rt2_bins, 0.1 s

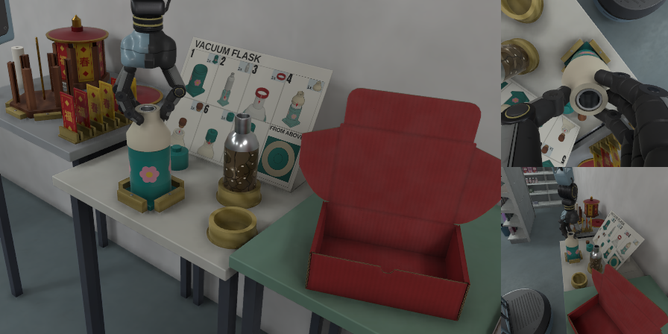R 607 -89 178, -1 0 -100, -39 92 1, 47, tips 0 -30 175, 30 22 176, 0 40 178, -30 24 177. Camera -378 -563 622, 86 21 -47, 27 -96 6

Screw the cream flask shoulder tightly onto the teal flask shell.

0 128 128 128 128 127 90 202 128 128 128 128 128 128 128 128 128 128 128 128
